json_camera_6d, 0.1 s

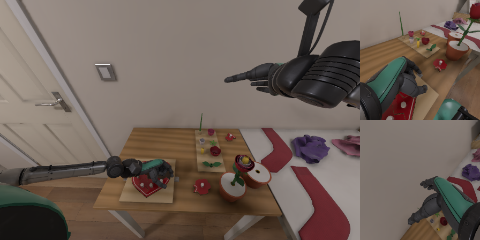R 189 -130 365, -49 -16 86, 86 -27 43, 96, tips 15 -12 123, 21 106 124, 4 106 125, -13 107 122, -28 104 102. L -52 255 512, 55 81 22, -52 53 -67, 22, tips 15 -21 125, 15 -73 125, 7 -43 74, -10 -40 66, -22 -39 59. Camera 580, -2 -79 -61
{"right": {"position": [0.189, -0.130, 0.365], "rotation": [-0.164, -0.949, -0.270, 0.859, -0.272, 0.435], "gripper": 0.096, "thumb": [0.015, -0.012, 0.123], "index": [0.021, 0.106, 0.124], "middle": [0.004, 0.106, 0.125], "ring": [-0.013, 0.107, 0.122], "little": [-0.028, 0.104, 0.102]}, "left": {"position": [-0.052, 0.255, 0.512], "rotation": [0.654, -0.258, -0.711, -0.517, 0.534, -0.670], "gripper": 0.022, "thumb": [0.015, -0.021, 0.125], "index": [0.015, -0.073, 0.125], "middle": [0.007, -0.043, 0.074], "ring": [-0.010, -0.040, 0.066], "little": [-0.022, -0.039, 0.059]}}

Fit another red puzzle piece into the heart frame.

{"right": {"position": [0.189, -0.130, 0.365], "rotation": [-0.164, -0.949, -0.270, 0.858, -0.272, 0.435], "gripper": 0.096, "thumb": [0.015, -0.012, 0.123], "index": [0.021, 0.106, 0.124], "middle": [0.004, 0.106, 0.125], "ring": [-0.013, 0.107, 0.122], "little": [-0.028, 0.104, 0.102]}, "left": {"position": [-0.038, 0.256, 0.511], "rotation": [0.692, -0.303, -0.655, -0.428, 0.557, -0.711], "gripper": 0.022, "thumb": [0.015, -0.021, 0.125], "index": [0.015, -0.073, 0.125], "middle": [0.007, -0.043, 0.074], "ring": [-0.010, -0.040, 0.066], "little": [-0.021, -0.039, 0.059]}}
